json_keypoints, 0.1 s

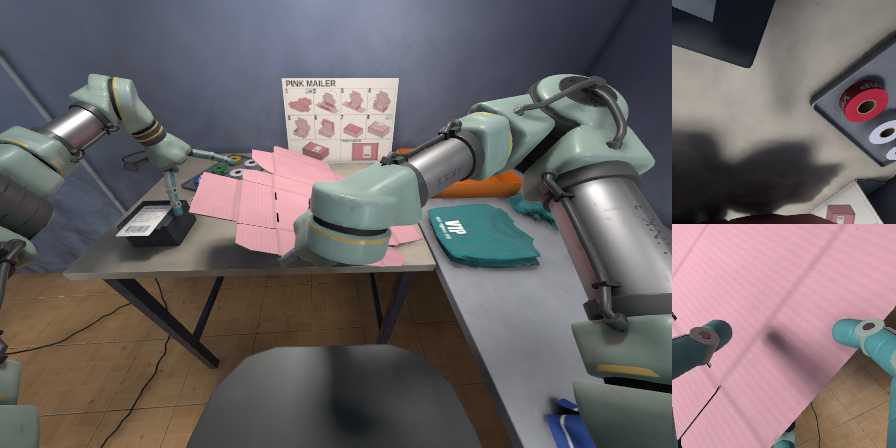R 413 40 972, 59 24 -77, -78 -6 -62, 85, tips 0 -51 146, 43 23 147, -44 26 146. L 665 374 953, 24 -19 -95, 59 81 -2, 142, tips 0 109 127, 96 -55 129, -96 -55 129. Base. Camera 110 0 1294, 74 -2 -67, -2 -100 0
{"right": {"points": [341.9, 10.5, 1064.0, 453.9, 42.9, 1004.5, 372.3, 36.4, 939.4], "thumb": [0.0, -50.7, 146.2], "index": [43.0, 23.0, 146.7], "middle": [-44.1, 26.4, 146.4]}, "left": {"points": [636.6, 396.9, 1067.6, 712.5, 439.5, 951.9, 617.5, 308.1, 954.8], "thumb": [0.0, 109.0, 127.3], "index": [95.5, -55.0, 128.8], "middle": [-95.6, -54.9, 128.9]}, "base": [0.0, 0.0, 0.000]}

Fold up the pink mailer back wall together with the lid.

{"right": {"points": [343.8, 5.1, 1068.2, 455.1, 39.2, 1008.4, 373.1, 34.8, 944.2], "thumb": [0.0, -51.3, 146.2], "index": [42.9, 28.9, 146.8], "middle": [-42.1, 22.4, 147.4]}, "left": {"points": [636.6, 396.6, 1067.7, 712.5, 439.3, 952.0, 617.6, 307.9, 954.9], "index": [95.4, -55.1, 128.6], "middle": [-96.2, -55.3, 128.6]}, "base": [0.0, -0.1, 0.000]}
